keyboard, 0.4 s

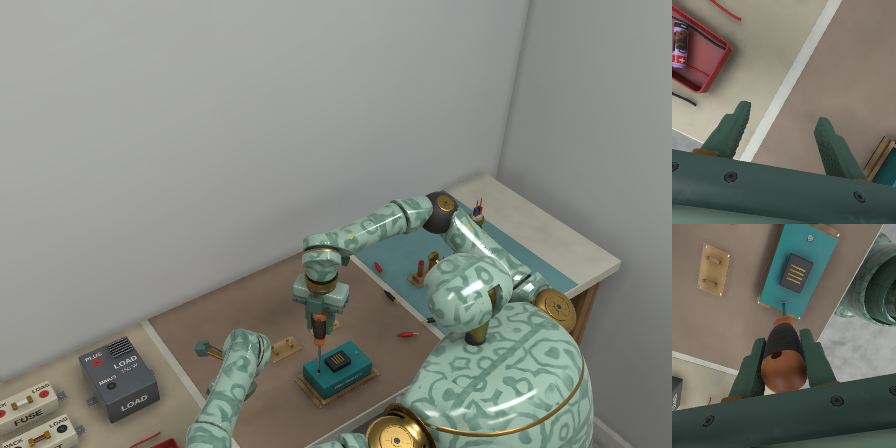R -7 1161 1135, 0 100 1, 95 1 -33, 33. L -201 1242 994, -27 94 21, 60 -1 80, 66. Base. Camera 1373, 1 61 79, 100 -2 0

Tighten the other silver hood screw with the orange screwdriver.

R> a1 s1 e50 x33
